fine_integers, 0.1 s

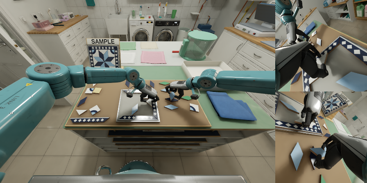R 513 -221 51, 0 0 -100, 71 70 0, 17, tips 17 26 106, 17 70 109, 6 45 63. L 473 -70 38, -2 0 -100, 3 100 0, 17, tips 16 -24 107, 17 -68 108, 6 -45 63. Base. Head 0 49. Camera 147 0 509, 66 0 -75, 0 -100 0
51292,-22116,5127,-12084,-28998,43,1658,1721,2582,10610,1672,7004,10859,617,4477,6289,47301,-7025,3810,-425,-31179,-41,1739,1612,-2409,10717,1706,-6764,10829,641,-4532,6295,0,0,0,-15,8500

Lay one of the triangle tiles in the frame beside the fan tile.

51265,-22115,5160,-12086,-28997,41,164,1807,3624,10259,1871,5812,10362,616,4427,6351,47301,-7018,3410,-496,-31178,-108,186,1575,-3486,10228,1917,-5554,10287,643,-4542,6297,5,1,1,-35,8498
